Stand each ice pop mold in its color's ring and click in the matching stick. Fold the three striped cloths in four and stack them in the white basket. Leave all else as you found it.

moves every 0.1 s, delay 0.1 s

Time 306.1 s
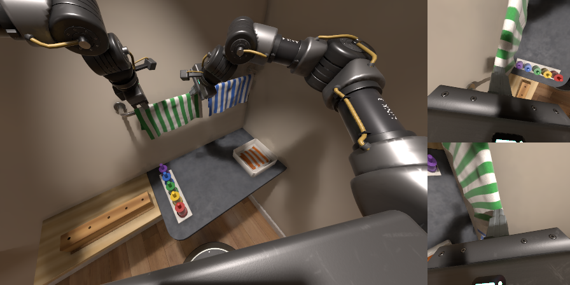C549 R477578387448570550463429560000e573534340 L437578363495591541549538421000e396503295 E489549

hold
R503497498499500499512
R505495497497500498521 L500499499500500500508
R504494498494500496500 L500498499
R501496500491500494513 L500497498500500500510
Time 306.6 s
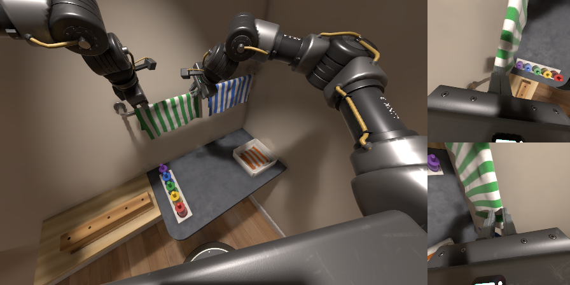C549 R478577386449572548462432562021e573532340 L437578362495591541549538421006e396503294 E489549

R498498501488500492500 L500497499
R498499501487501492509 L500497499500500500523
R498498500488500492500e471480495 L500497499
R499498500489500492504e471477492 L501497499500500500522
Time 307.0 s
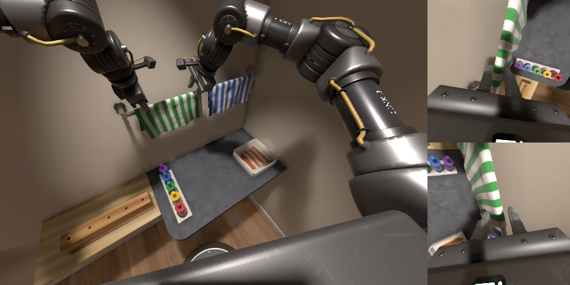C549 R478576386457583535456446572038e565527339 L437576362495591541549538421031e396502294 E489549

R500497501491500494500 L501497499
R500497500493500496500e481486494 L501498499
hold
R500500500499500499500
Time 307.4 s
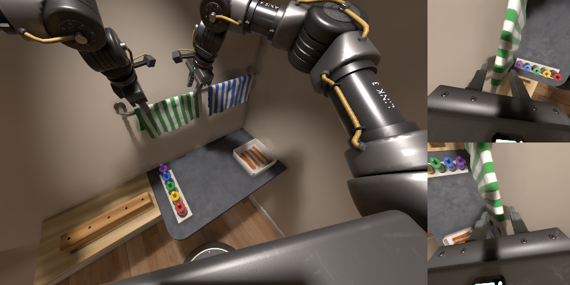C549 R478575386463590525452459577042e555520337 L437576362495591541549538421046e396502294 E489549

hold
hold
hold
R500501501 L499503500
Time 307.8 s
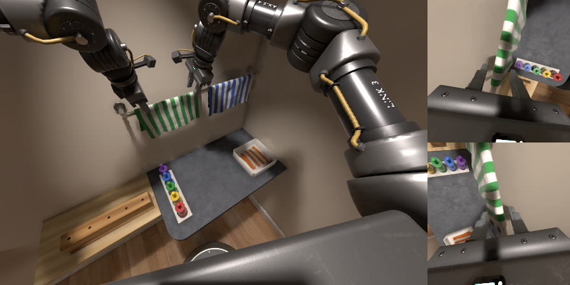C549 R478576386464590525452459578042e554519336 L437576362495591541549538421046e396502294 E489549

R499503501 L498506501
R499506502 L498510503
R498508503 L497512505
R498509504 L497514505
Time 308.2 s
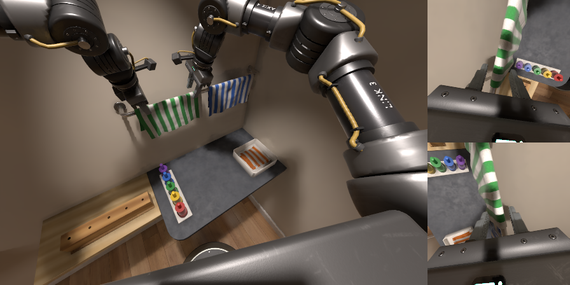C549 R477577387464590525452459578042e553520337 L437579363495591541549538421046e395503295 E489549

R498509504 L497514505
R498509504 L497514504
R498508503 L497513504
R499507502 L498511503
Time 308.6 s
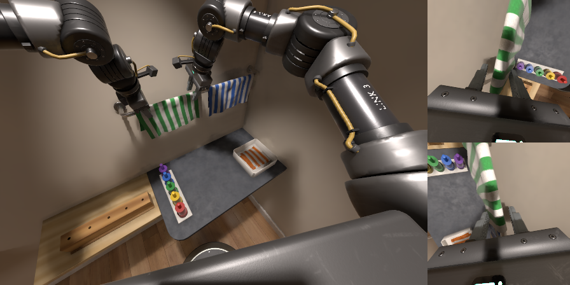C549 R476581389464590525452459578042e552522337 L436584365495591541549538421046e395507297 E489549

R499505502 L499508502499500500500
R500503501
L500501500
hold
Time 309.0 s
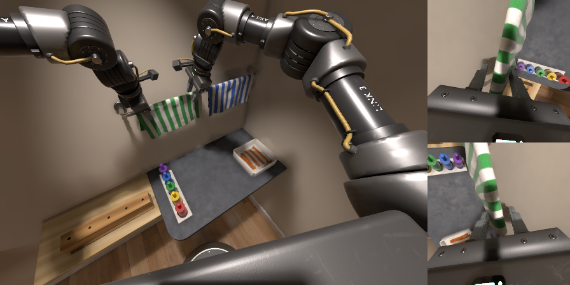C549 R476583389464590525452459578042e552523338 L435587365495592540549537421046e395509298 E489549

hold
hold
L500500501500500500496
L500499501501500500490
L500499501
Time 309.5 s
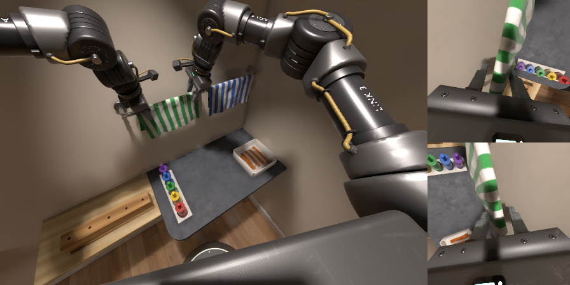C549 R476583389464590525452459578042e552524338 L435587366495591540549537421046e395509298 E489549

L499499501500500500493
L499499502500500500500
L499499502500500500497
hold
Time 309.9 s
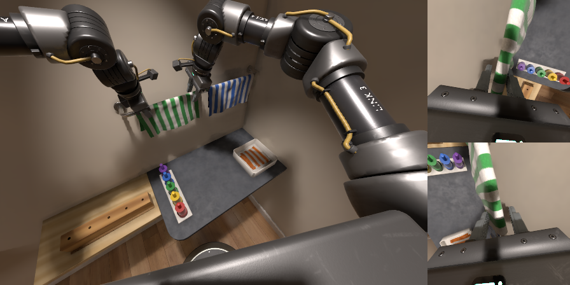C549 R476583389464590525452459578042e552524338 L435587366495591541549537421029e395509298 E489549

L500500501
hold
hold
hold
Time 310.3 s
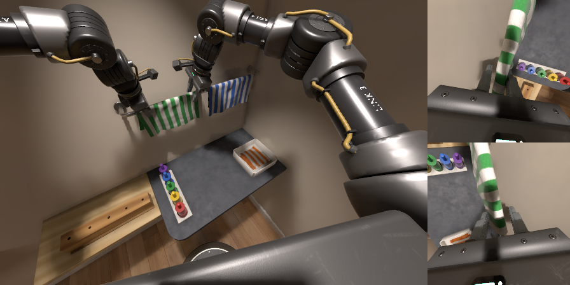C549 R476583389464590525452459578042e552524338 L435587367495591541549538421027e395509298 E489549

hold
hold
hold
hold
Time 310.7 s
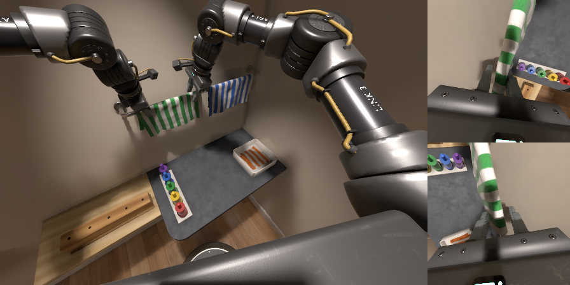C549 R476583389464590525452459578042e552524338 L435587367495591541549538421027e395509298 E489549

hold
hold
L499499500
L499498500
L500496500
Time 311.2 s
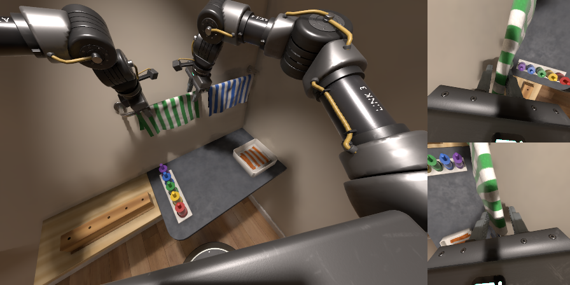C549 R476583389464590525452459578042e552524338 L435587367495591541549538421027e395509298 E489549

L500495500
L500495499
L500495499
L500494499
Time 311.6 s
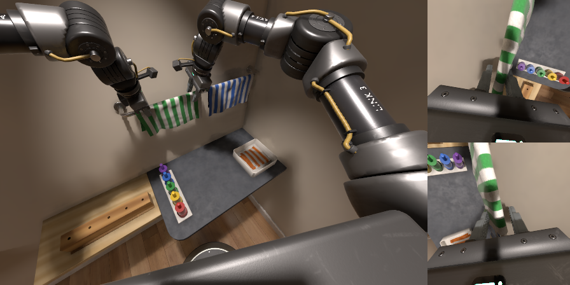C549 R476583389464590525452459578042e552524338 L435585366495591540549537421027e394508298 E489549

L500494500
L500495500
L500495500
L500496500
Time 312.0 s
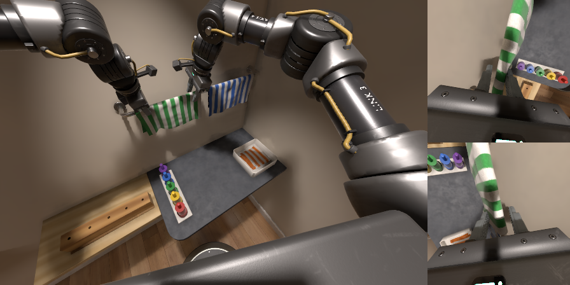C549 R476583389464590525452459578042e552524338 L435583366496591540549537421027e395507297 E489549

L500497500
hold
hold
L499499501
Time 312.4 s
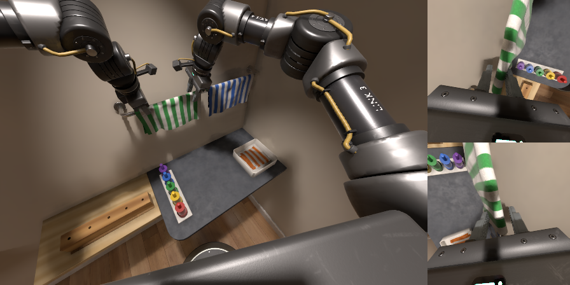C549 R476583389464590525452459578042e552524338 L435582365496591540549537421027e395507297 E489549

hold
hold
hold
hold
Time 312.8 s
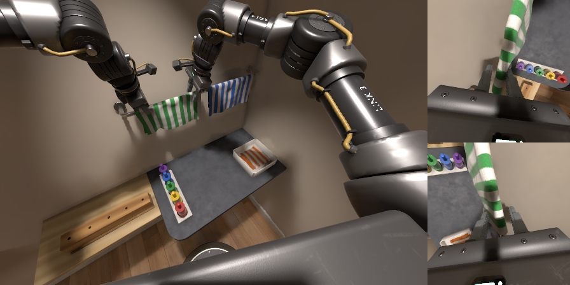C549 R476583389464590525452459578042e552524338 L435582365496591540549537421027e395507297 E489549

hold
hold
hold
hold
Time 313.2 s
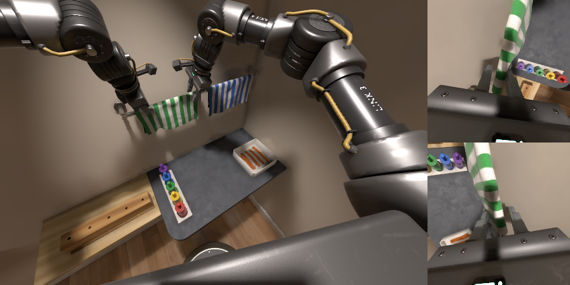C549 R476583389464590525452459578042e552524338 L435582365496591540549537421027e395507297 E489549

R500500500500500500491 L499499500501500500495
R499500500500500500481 L500500500501500500491
L500500500
R499501501500500499481 L499499502501499501495
L499500502
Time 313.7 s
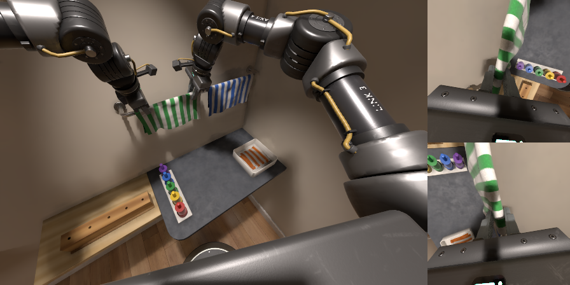C549 R476582390464590525452459577019e551524338 L436583365496591541549537421018e394507297 E489549

L499500501500500500500
Le501497498
hold
hold
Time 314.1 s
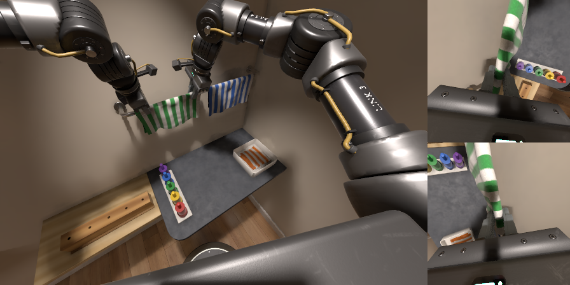C549 R476582389464590525452459577018e551523338 L436582365496591541549538421018e395506297 E489549

hold
hold
R499501501 L499499501
R500499500 L500497500
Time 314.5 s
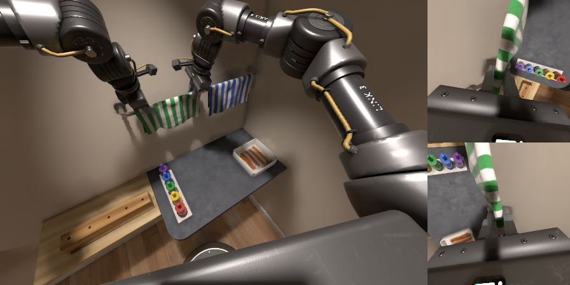C549 R476582389464590525452459577018e551523338 L436582365495591541549538421018e395506297 E489549

R500498500 L500496500
R500497499 L500494499
R501496499 L501493499
R501495499 L501493499
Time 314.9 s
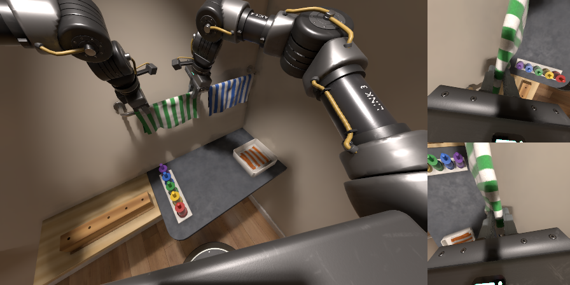C549 R476582389465590525452460578018e551523337 L436582364496592540549537421018e395505296 E489549

R501494498 L501493499
R501493498 L501493499
R501493498 L501493499
R501493498 L500493499
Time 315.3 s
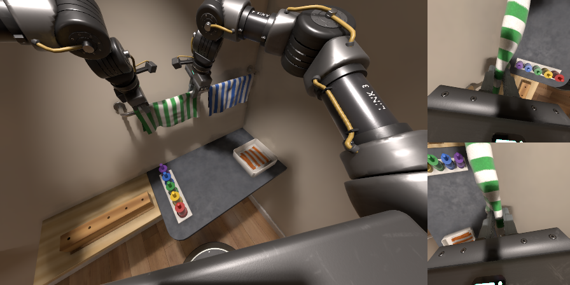C549 R477581388465590525452460578018e551522337 L436580363496592540549537421018e395504295 E489549

hold
hold
hold
hold
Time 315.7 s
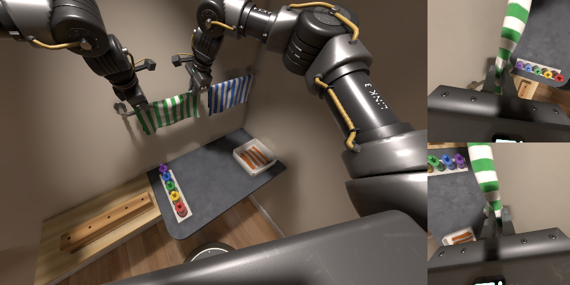C549 R477579388465590525452459578014e552521338 L436578363496591541549538421015e395504295 E489549

R500500501 L499501501500500500497
L499501502500500500496
R499501502 L499501502500500500509
L499501502
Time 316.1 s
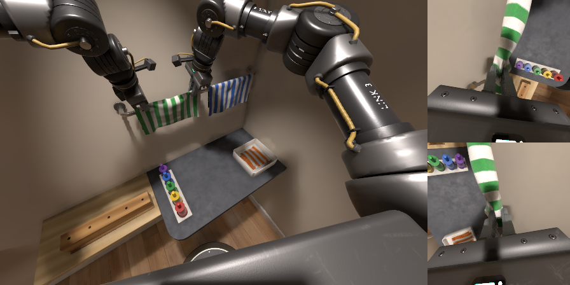C549 R477579388465590525452459578014e552521337 L437578363496591540549537421011e395504295 E489549

hold
R499501501
hold
hold
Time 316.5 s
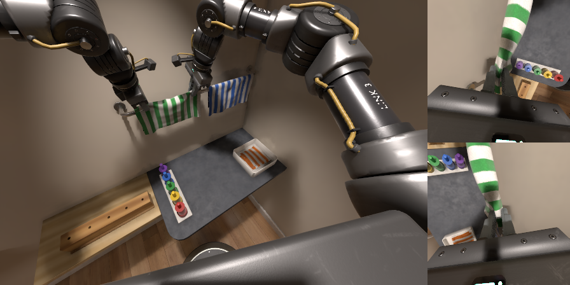C549 R477579388465590525452460578014e552521337 L437578363496591541549537421014e395504295 E489549

hold
hold
hold
hold
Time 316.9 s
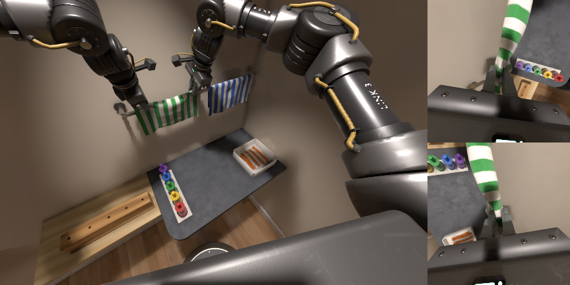C549 R477579388465590525452459578014e552521337 L437578363496591541549537421014e395503295 E489549

hold
hold
hold
hold
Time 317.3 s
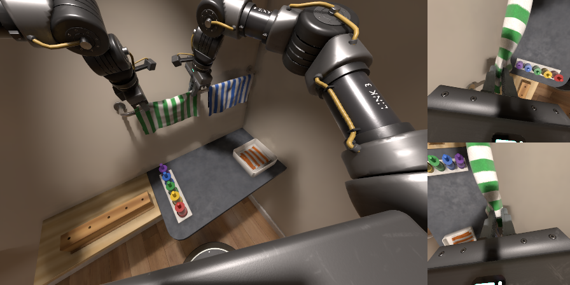C549 R477579388465590525452459578014e552521337 L437578363496591541549537421014e395503295 E489549

hold
hold
hold
hold
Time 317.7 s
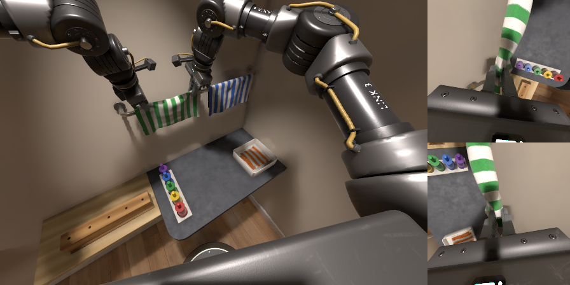C549 R477579388465590525452459578014e552521337 L437578363496591541549537421014e395503295 E489549

hold
hold
hold
hold
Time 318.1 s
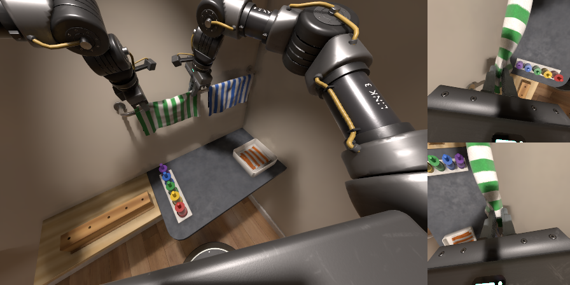C549 R477579388465590525452459578014e552521337 L437578363496591541549537421014e395503295 E489549

hold
hold
hold
hold
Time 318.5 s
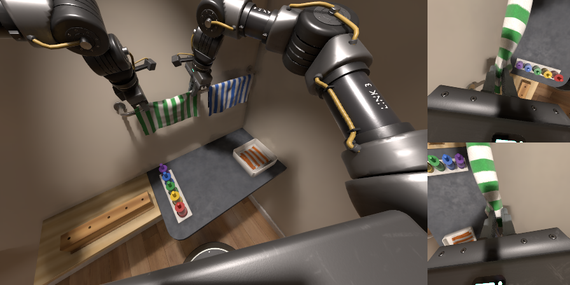C549 R477579388465590525452459578014e552521337 L437578363496591541549537421014e395503295 E489549

hold
hold
hold
hold
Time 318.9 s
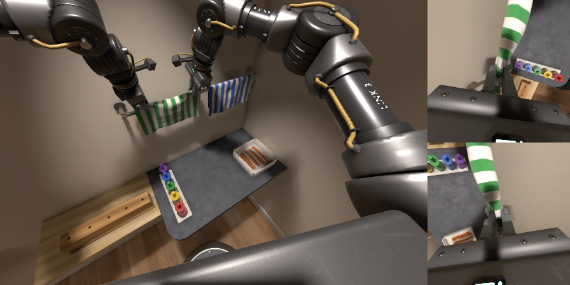C549 R477579388465590525452459578014e552521337 L437578363496591541549537421014e395503295 E489549

hold
hold
hold
hold
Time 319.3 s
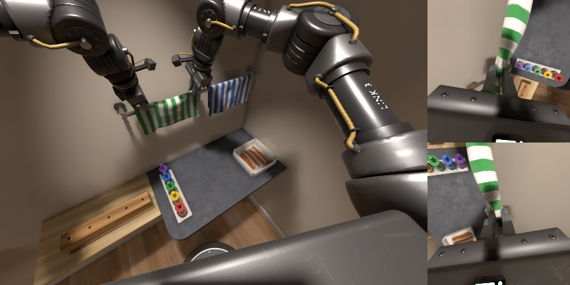C549 R477579388465590525452460578014e552521337 L437578363496591541549537421014e395503295 E489549

hold
hold
hold
hold
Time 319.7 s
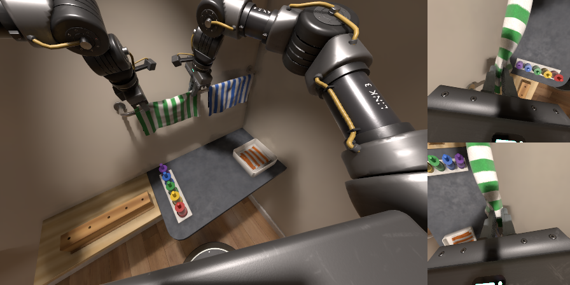C549 R477579388465590525452459578014e552521337 L437578363496591541549537421014e395503295 E489549

hold
hold
hold
hold
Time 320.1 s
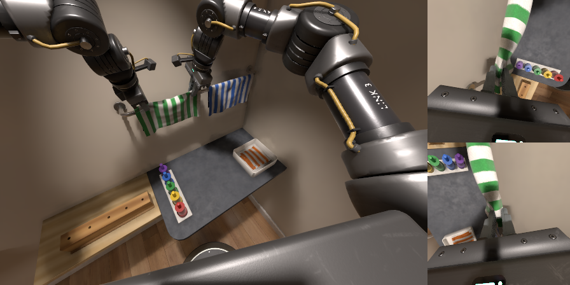C549 R477579388465590525452459578014e552521337 L437578363496591541549537421014e395503295 E489549

hold
hold
hold
hold
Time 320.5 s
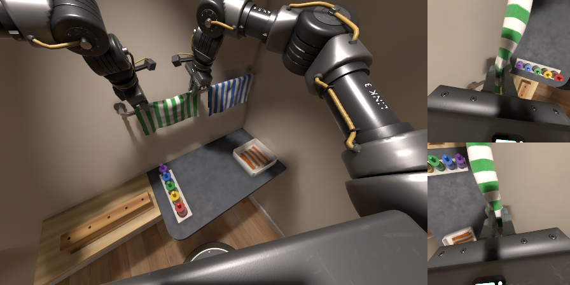C549 R477579388465590525452459578014e552521337 L437578363496591541549537421014e395503295 E489549

hold
hold
hold
hold
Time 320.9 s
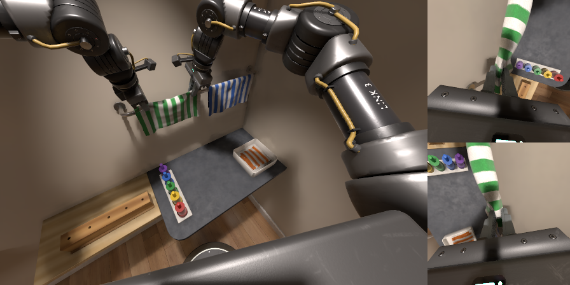C549 R477579388465590525452459578014e552521337 L437578363496591541549537421014e395503295 E489549

hold
L499502502
R499501502500500500493 L499502502500500500493
R499501502500500500493 L499502502500500500493
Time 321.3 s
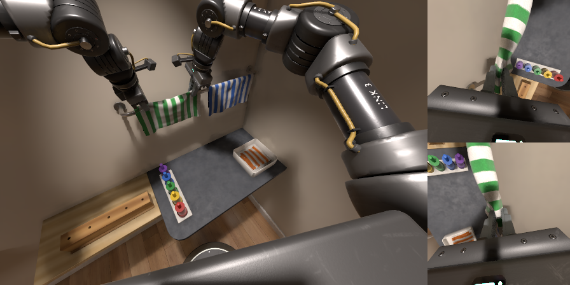C549 R477579388465590525452459578014e552521337 L437578363496591541549537421014e395504295 E489549

R499502501500500500493 L498502502500500500493
R499502502500500500495 L498505503500500500495
hold
hold
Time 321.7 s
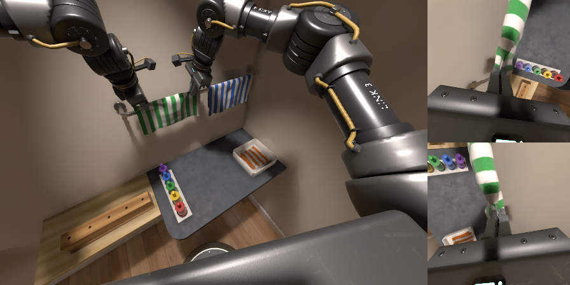C549 R477578388465590525452459577005e551521338 L436578364496591541549538421002e395504296 E489549

hold
hold
hold
hold
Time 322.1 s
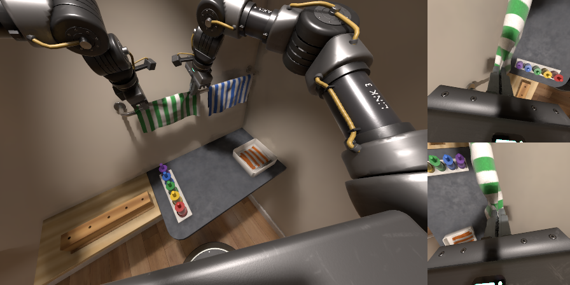C549 R477578388465590525452459578004e551521338 L436578364495591541549538421002e395504296 E489549

hold
hold
hold
hold
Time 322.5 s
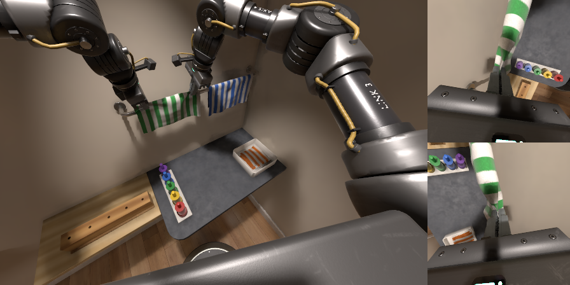C549 R477578388465590525452460578004e551521338 L436578364495591541549538421002e395504296 E489549

hold
hold
hold
hold
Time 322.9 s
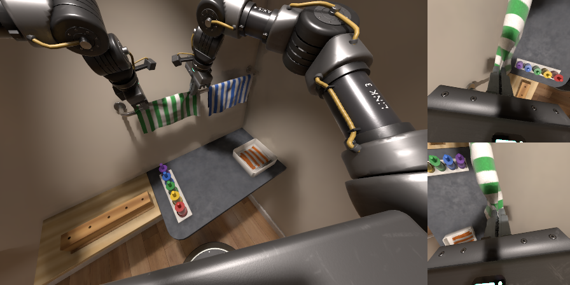C549 R477578388465590525452460578004e551521338 L436578364495591541549538421002e395504296 E489549

hold
hold
hold
hold
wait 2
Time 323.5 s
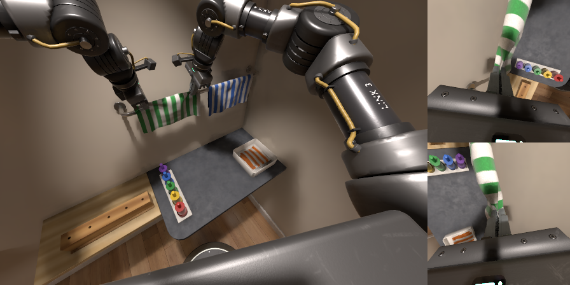C549 R477578388465590525451460578004e551521338 L436578364495591541549538421002e395504296 E489549

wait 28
R498500503 L498501502
R499497502 L499498501500500500500
R500492500 L501493499501500501500
R502488497 L503488496
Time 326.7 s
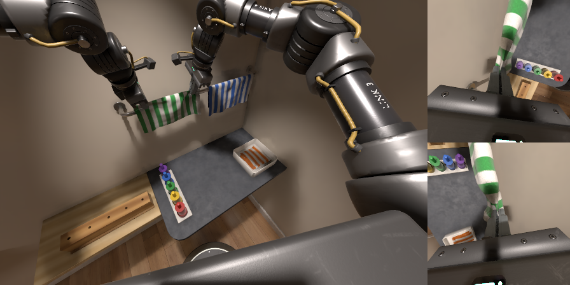C549 R477577388465590525452460578003e552520337 L437577363495591541549538422002e395503295 E489549

R503483494500500501500e505487496 L504484493501500501500
R504483493e506484494 L505484493501500501500
R503487495 L504487495
R502492497 L502492497
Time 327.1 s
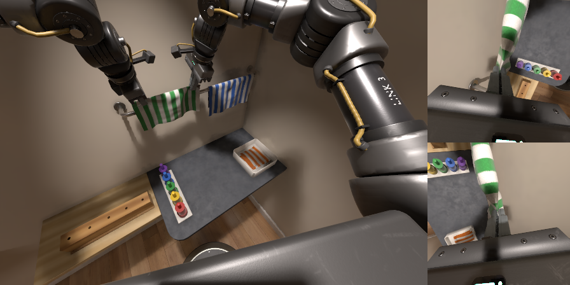C549 R478571386464590525452459578003e553516336 L438571361494590542548540422002e396500293 E489549

hold
R500499501
hold
hold
